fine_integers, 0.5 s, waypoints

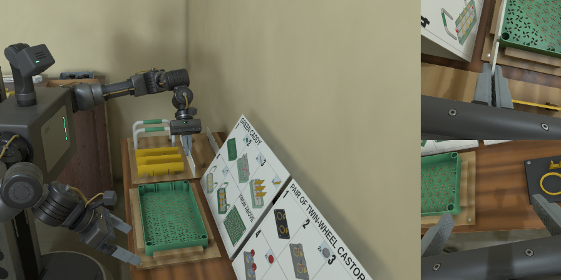R 502 -495 951, 66 28 -70, 39 -92 0, 110. L 588 60 913, 17 -61 -77, -96 -27 0, 2. Base. Camera 713 -1259 1606, -3 90 -44, 100 5 3
50190,-49513,95090,-27031,-5524,-11422,11000,58821,6024,91253,20889,-15883,7510,222,0,0,0

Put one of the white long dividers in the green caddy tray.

50162,-49513,95117,-27023,-5527,-11425,11000,55445,-13615,91037,20873,-15872,7551,0,-3,1,-2
